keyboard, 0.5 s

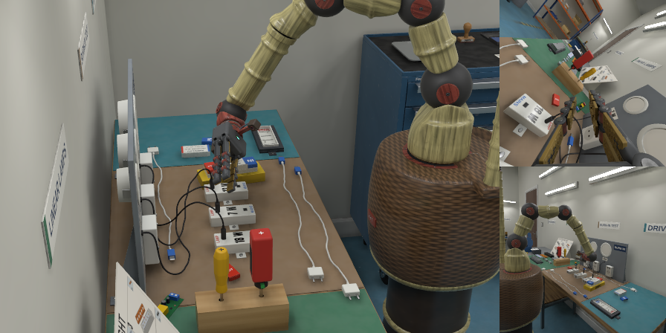R -59 805 1480, -2 22 -97, -54 -82 -17, 27. Base. Camera 982, 0 46 89, 100 0 0

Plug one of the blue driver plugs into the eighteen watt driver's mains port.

> a34 r12 s12 i11 q27 j29
